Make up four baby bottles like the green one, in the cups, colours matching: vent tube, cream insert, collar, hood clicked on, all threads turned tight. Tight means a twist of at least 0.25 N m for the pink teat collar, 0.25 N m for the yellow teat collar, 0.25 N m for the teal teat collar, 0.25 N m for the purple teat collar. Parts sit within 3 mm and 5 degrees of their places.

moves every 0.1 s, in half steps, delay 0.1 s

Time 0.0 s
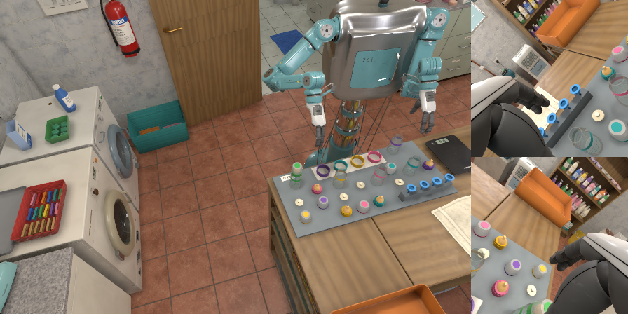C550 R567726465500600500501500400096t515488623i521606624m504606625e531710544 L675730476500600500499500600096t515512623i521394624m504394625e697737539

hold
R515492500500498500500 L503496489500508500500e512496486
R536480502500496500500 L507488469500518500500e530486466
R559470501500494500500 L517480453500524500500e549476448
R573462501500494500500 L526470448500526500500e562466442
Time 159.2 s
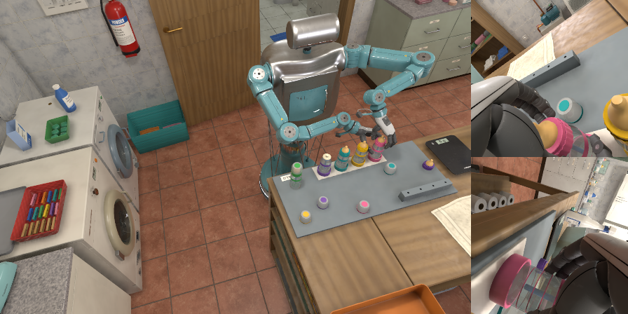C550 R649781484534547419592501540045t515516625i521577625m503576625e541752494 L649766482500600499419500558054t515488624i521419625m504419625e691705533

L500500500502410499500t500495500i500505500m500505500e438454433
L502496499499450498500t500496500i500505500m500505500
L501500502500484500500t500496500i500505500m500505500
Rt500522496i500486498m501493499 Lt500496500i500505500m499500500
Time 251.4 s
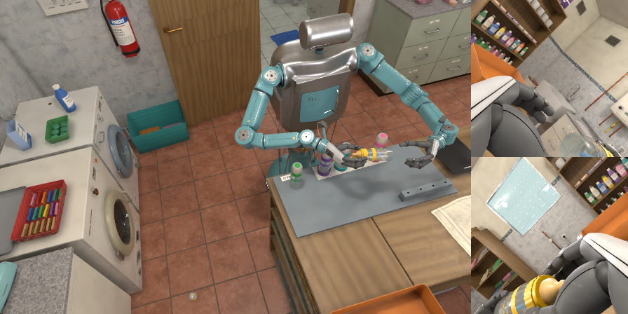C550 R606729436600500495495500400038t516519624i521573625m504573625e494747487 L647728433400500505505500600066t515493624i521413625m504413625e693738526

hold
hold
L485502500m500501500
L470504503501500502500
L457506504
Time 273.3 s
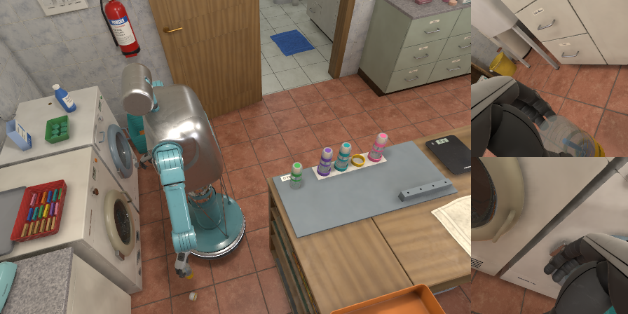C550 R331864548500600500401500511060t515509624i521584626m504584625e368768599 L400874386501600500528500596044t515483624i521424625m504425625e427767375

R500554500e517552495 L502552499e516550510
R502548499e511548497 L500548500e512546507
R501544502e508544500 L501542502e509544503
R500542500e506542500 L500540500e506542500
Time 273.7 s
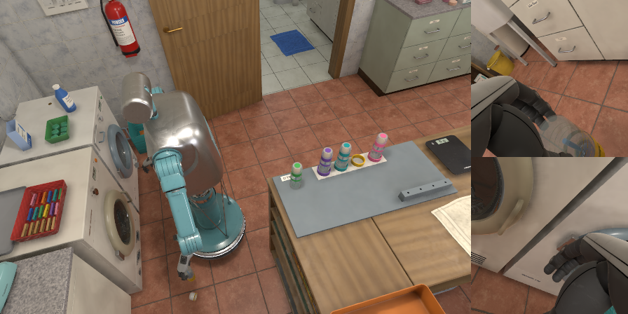C550 R331875548501600500401501511060t515509624i521584626m504584625e371778598 L401885386501600500528500596044t515483624i521424625m504425625e430777376

R502542499e506544500 L501542502e504542501
R500540500500500500500e506542500 L501542502e504542501
R500544500e508544498 L500542500e505542503
R500542500e506542498 L500540500e504540501
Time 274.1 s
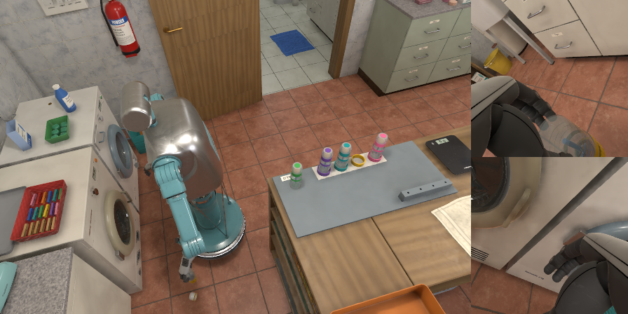C550 R331884548501600500401501512060t515509624i521584626m504584625e372788598 L401894386501600500528500596044t515483624i521424625m504425625e431787377

R500542500e506542498 L502542499e505542503
R500540500e504540499 L500540500e504540501
R500540500e504540499 L500540500499500498500e502540501
R502542499e506540498 L500542500e502540501
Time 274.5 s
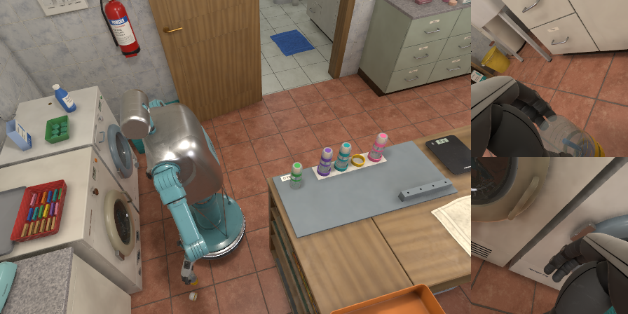C550 R331893548501600500401501511060t515509624i521584626m504584625e373796598 L401903386501600500528500596044t515483624i521424625m504425625e431796377

R500542500e506540498 L502542499e502540501
R500540500e504540499 L500538500e502538499
R500540500e506540498 L498540501e502540501
R500544500499500498500e507542496 L502544499e503542503
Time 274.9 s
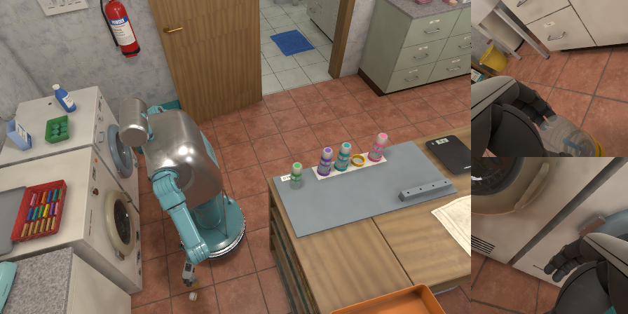C550 R331902548501600500401501512060t515509624i521584626m504584625e374805597 L401912386502600500528500596044t515483624i521424625m504425625e432804378

R500544500e507542496 L500544500e503542503
R500542500e505542496 L500542500e503540503
R500542500e505540494 L501542502e503540503
R500544500e508542491 L500544500e502540506
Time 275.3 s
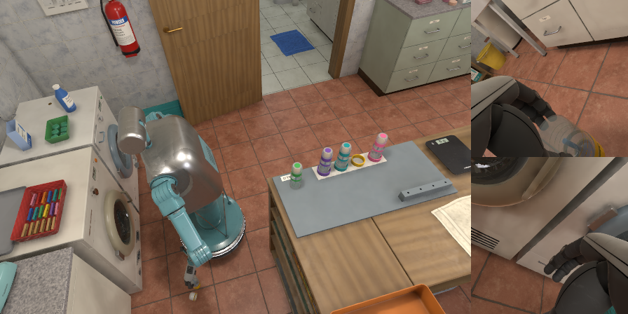C550 R332912548502600500401502511060t515509624i521584626m504584625e375814596 L401921386502600500528500596044t515483624i521424625m504425625e432814379

R500542500e508540493 L500542500e502538506
R500540500e508538493 L500540500e504538505
R500540500501500502500e508538493 L498540501e504538505
R500542500e512540490 L498542501e504538507
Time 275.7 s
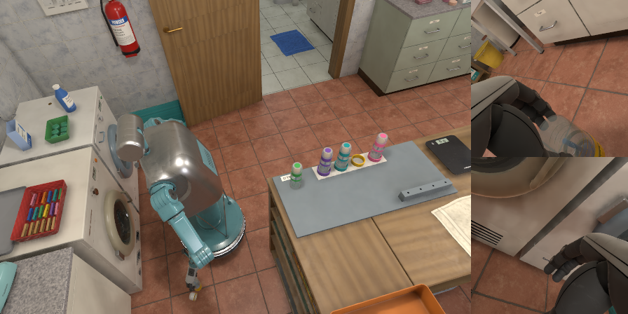C550 R332921548501600500401501511060t515509624i521584626m504584625e377823595 L401930386502600500528500596044t515483624i521424625m504425625e433822380

R498542501e514540490 L498542501501500502500e505538509
R498540499e516538489 L500540500e507536510
R499534498e516534489 L498534499e509532510
R500526500e518528490 L500526500e511526507
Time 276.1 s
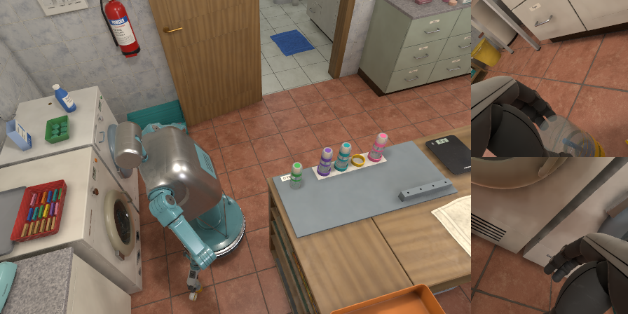C550 R331930548501600500401501511060t515509624i521584626m504584625e380831593 L401939386501600500528500596044t515483624i521424625m504425625e434830382

R498518501e522520489 L498518499e512518511
R498510499e525512484 L498510499e513510517
R500504500501500502500e519504488 Le511504516
hold
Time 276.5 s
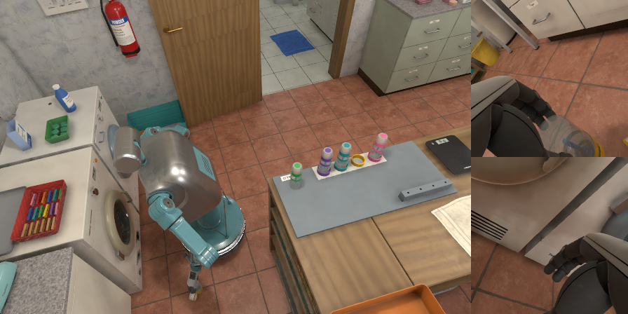C550 R331931548500600500401500511060t515509624i521584626m504584625e385833590 L400941385501600500528500596044t515483624i521424625m504425625e437832385

hold
hold
L498518499501496504500
L493538496502494506500
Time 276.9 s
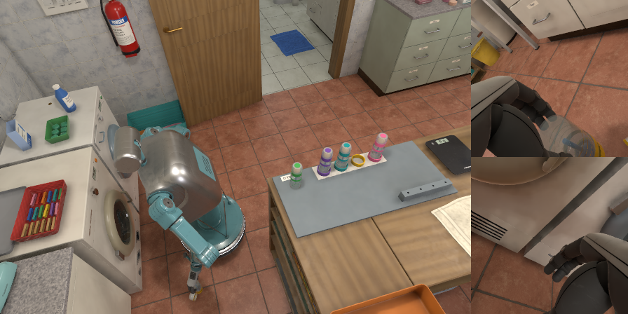C550 R331931548500600500401500511060t515509624i521584626m504584625e385833590 L400943385500600500527500596044t515483624i521424625m504425625e436833386

L490550495502494508500
L488552495502494508500
L490554495500492508500
L490556495501492510500
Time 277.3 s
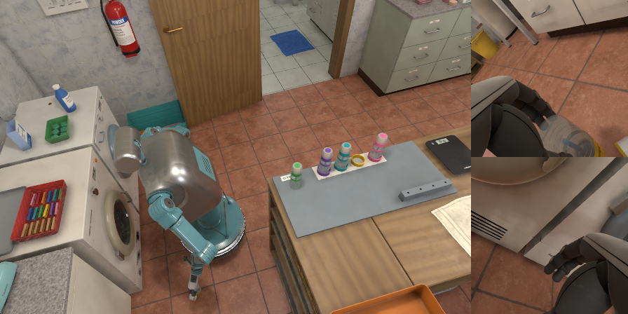C550 R331931548500600500401500511060t515509624i521584626m504584625e385833590 L397955384493600501521501598044t515483624i521424625m504425625e432841393

L493556496502494508500
L495554497502494506500
L498548499501496504500
L498538501
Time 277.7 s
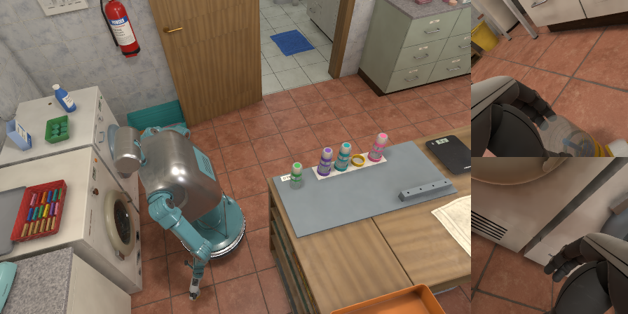C550 R331931548500600500401500511060t515509624i521584626m504584625e385833590 L396965384489599502518500598044t515483624i521424625m504425625e424850400

L500522500
hold
hold
hold
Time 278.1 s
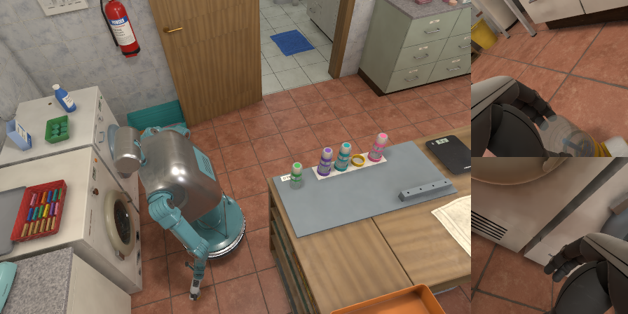C550 R331931548500600500401500511060t515509624i521584626m504584625e385833590 L396968384489599502518500598044t515483624i521424625m504425625e421852402

L500500500
hold
L496500501
L488500502
L482500503
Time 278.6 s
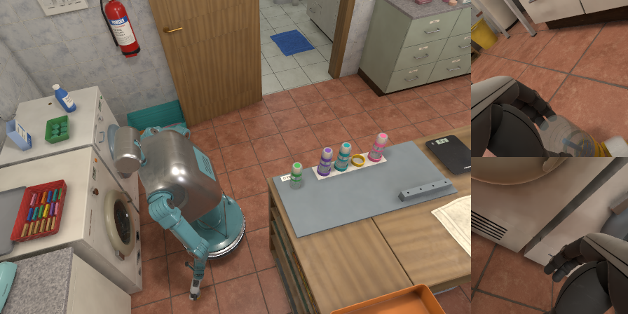C550 R331931548500600500401500511060t515509624i521584626m504584625e385833590 L395968384489599502518500598044t515483624i521424625m504425625e421852402

L485500505
L489498503
L488496502
L488494502
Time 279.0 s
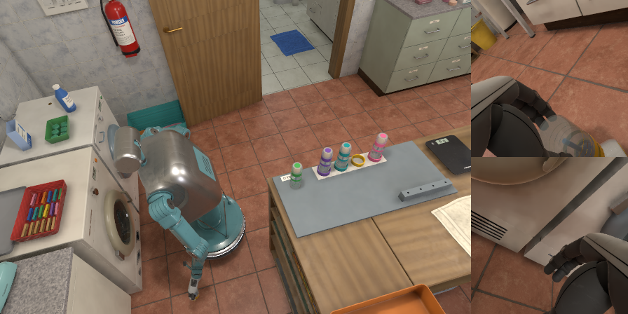C550 R331931548500600500401500511060t515509624i521584626m504584625e385833590 L392968384489599502518500598044t515483624i521424625m504425625e421852402

L487494504
L487494504e500498492
L485494505e497498490
L483494505
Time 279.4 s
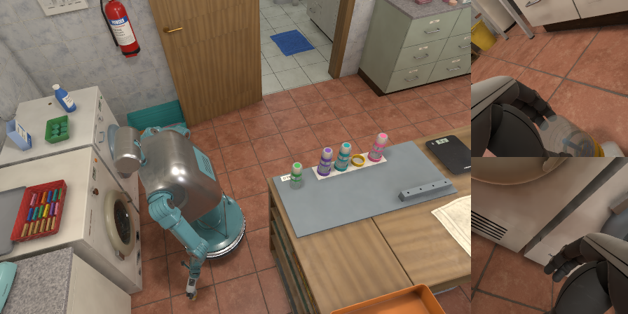C550 R331931548500600500401500511060t515509624i521584626m504584625e385833590 L389967385489599502518500598044t515483624i521424625m504425625e421852401

L483494505
L483494505
L481496506m501507499
L481498506
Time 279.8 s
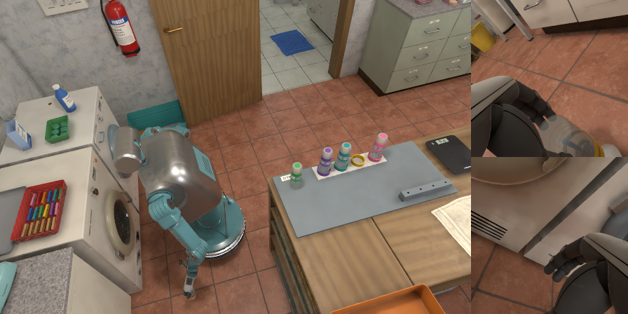C550 R331931548500600500401500511060t515509624i521584626m504584625e385833590 L385966386489599502518500598044t515483624i521424625m504425625e420852401

L481498506
L483498507
L485500506
L489500503
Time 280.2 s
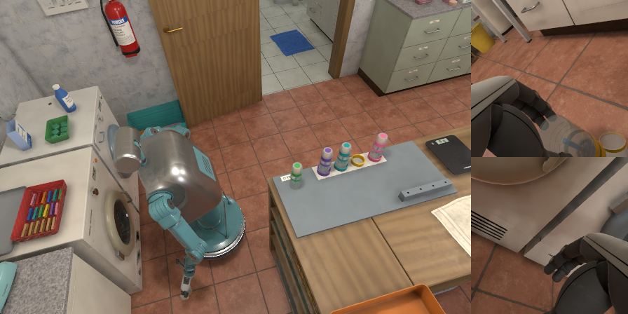C550 R331931548500600500401500511060t515509624i521584626m504584625e385833590 L382965388489599502518500598044t515483624i521424625m504425626e419853401

hold
hold
hold
hold
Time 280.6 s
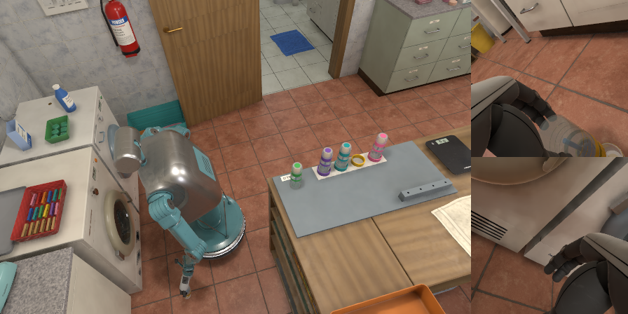C550 R331931548500600500401500511060t515509624i521584626m504584625e385833590 L380965388489599502518500598044t515483624i521424625m504425626e419853401

hold
hold
L490500503499504496500t502474494i499517496m501508497
L480500504498508492500t502471493i499519496m501510497
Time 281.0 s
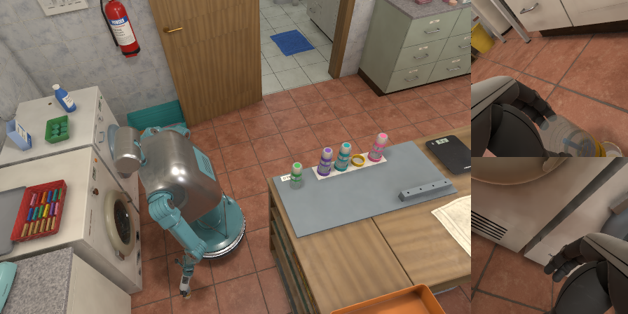C550 R331931548500600500401500511060t515509624i521584626m504584625e385833590 L380965388490599502519500598044t515483624i521424625m504425626e418853401

L473502506497508490500
L475506506498510488500t502470492
L476512505498510488500
L481516506497508490500
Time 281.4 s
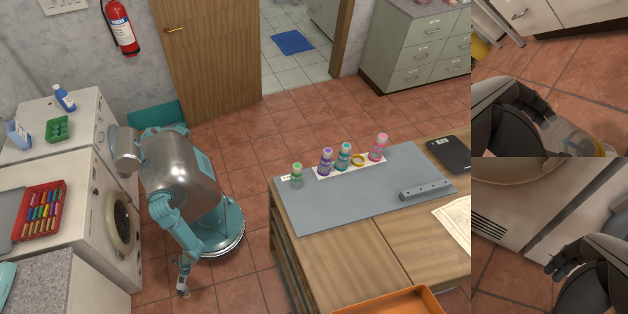C550 R331931548500600500401500511060t515509624i521584626m504584625e385833590 L375967389498600501526500597043t515483624i521424625m504425625e414855402

L487520504
L494524502
L498522501
L498518501
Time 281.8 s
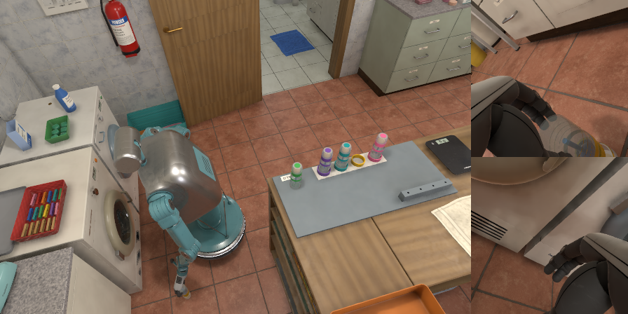C550 R331931548500600500401500511060t515509624i521584626m504584625e385833590 L373971389500600500528500596043t515483624i521424625m504425625e407857406

L500514500
L500508500
L500504500
hold
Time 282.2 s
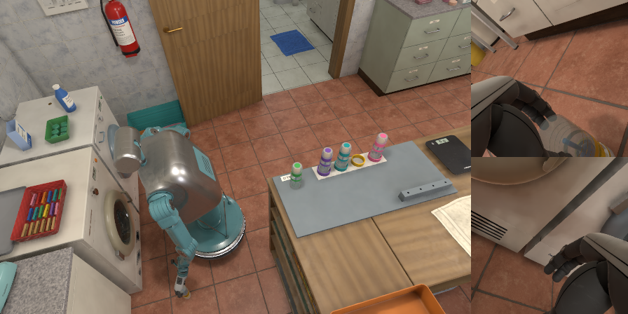C550 R331931548500600500401500511060t515509624i521584626m504584625e385833590 L373974390500600500528500596043t515483624i521424625m504425625e405858408

L500500500
hold
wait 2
L500504500t503471492i499520495
L498506501
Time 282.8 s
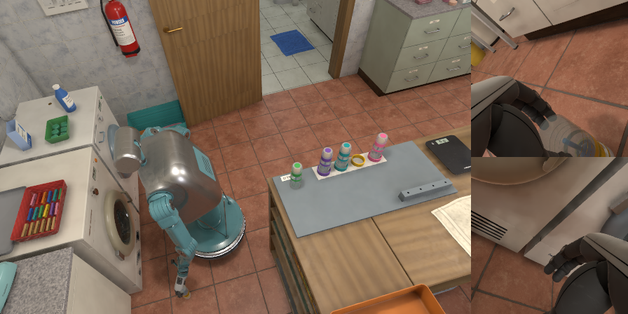C550 R331931548500600500401500511060t515509624i521584626m504584625e385833590 L373974389500600500528500596043t515483624i521424625m504425625e404859408

L498508501
L500508500
L500508500
L500508500
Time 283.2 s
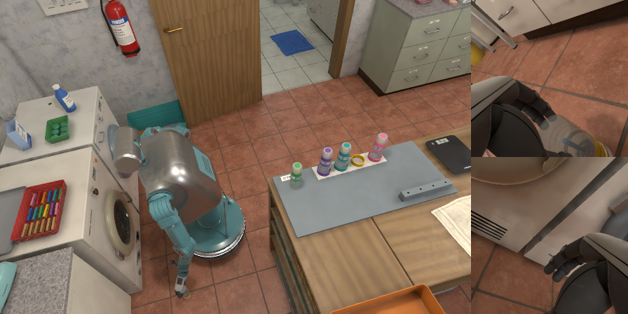C550 R331931548500600500401500511060t515509624i521584626m504584625e385833590 L373976390500600500528500596043t515483624i521424625m504425625e401859410

L500510500
L500512500
L500512500
L501512502
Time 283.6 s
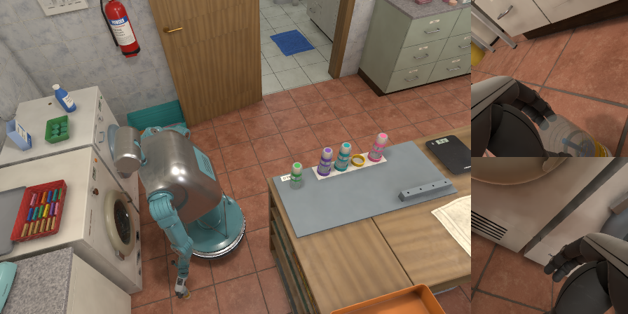C550 R331931548500600500401500511060t515509624i521584626m504584625e385833590 L373977389500600499528501596043t515484624i521425625m504426624e396860412

L499512504
L501512504
hold
hold
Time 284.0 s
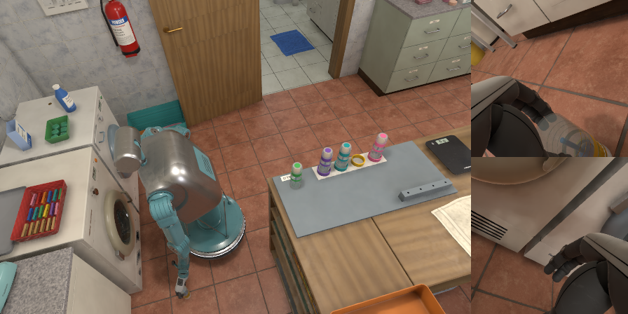C550 R331932548500600500401500511060t515509624i521584626m504584625e385834590 L373979389500600499527501596043t515484624i520425625m504426624e392861415

hold
L499502504t503472494i500517497m500508498
L499496504t502473495i500516497
L501492504t502474495i500515497m500507499
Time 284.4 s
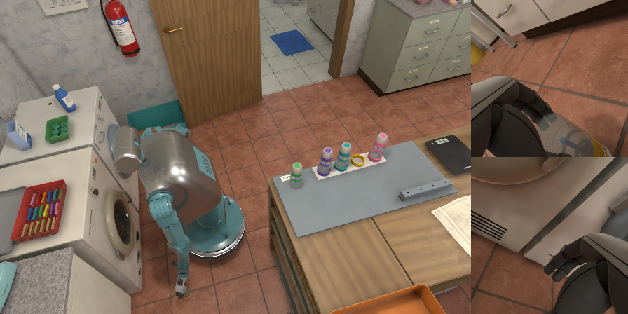C550 R331931548500600500401500511060t515509624i521584626m504584625e385834590 L373978389500600500527500596043t515484624i521425625m504426625e395861413

L501488502t502476495
L499482498i500515497
L500480500t502477495
L500478500
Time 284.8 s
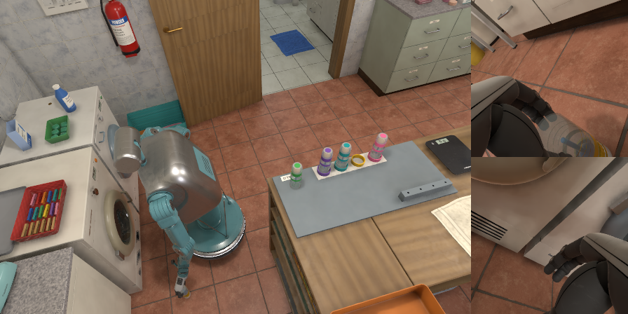C550 R331931548500600500401500511060t515509624i521584626m504584625e385833590 L373975390500600500528500596044t515484624i521425625m504426625e402859409

L500474500
L500474500t502478496i499514497
L502478499
L502488499
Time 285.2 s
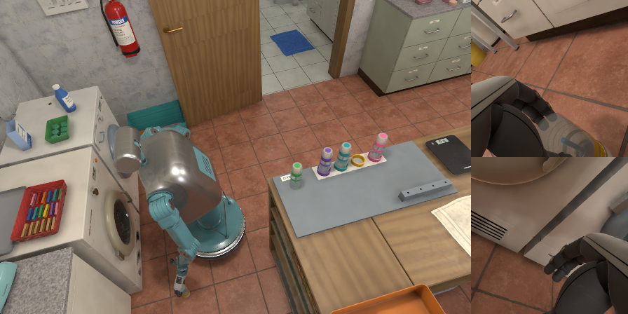C550 R331931548500600500401500511060t515509624i521584626m504584625e385833590 L373970389500600500528500596044t515484624i521425625m504426625e410857405

L500496500
hold
hold
hold
